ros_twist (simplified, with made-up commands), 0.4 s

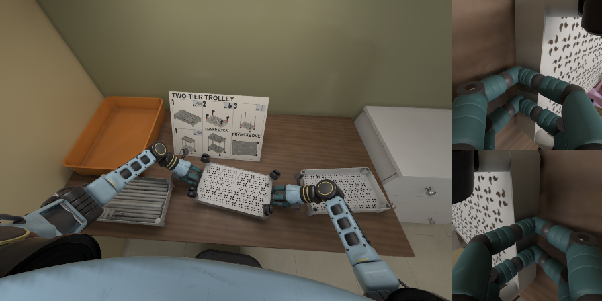R 397 -143 33, 9 69 -72, -8 -72 -69, 0, tips 19 3 126, 19 10 131, -19 10 132, -19 3 125. L 431 169 32, -8 -69 -72, -8 -72 69, 0, tips 19 -3 126, 19 -10 131, -19 -10 132, -19 -3 125. Base. Head 8 56. Camera 125 10 749, 55 8 -83, 14 -99 0

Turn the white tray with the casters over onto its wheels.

right_twist: {linear: {x: 0.000, y: 0.001, z: 0.017}, angular: {x: 0.00, y: 0.00, z: 0.00}}
right_gripper: {position: 0.000}
right_thumb: {thumb_x: 0.000, thumb_y: 0.000, thumb_z: 0.000}
right_index: {index_x: 0.000, index_y: 0.000, index_z: 0.000}
right_middle: {middle_x: 0.000, middle_y: -0.004, middle_z: -0.001}
right_ring: {ring_x: 0.000, ring_y: 0.000, ring_z: 0.000}
left_twist: {linear: {x: 0.000, y: 0.001, z: 0.016}, angular: {x: 0.00, y: 0.00, z: 0.00}}
left_gripper: {position: 0.000}
left_thumb: {thumb_x: 0.000, thumb_y: -0.003, thumb_z: 0.000}
left_index: {index_x: 0.000, index_y: 0.004, index_z: -0.002}
left_middle: {middle_x: 0.000, middle_y: 0.000, middle_z: 0.000}
left_ring: {ring_x: 0.000, ring_y: 0.000, ring_z: 0.000}
cmd_vel: {linear: {x: 0.000, y: 0.000}, angular: {z: 0.000}}
head: {pan: 0.00, tilt: 0.00}
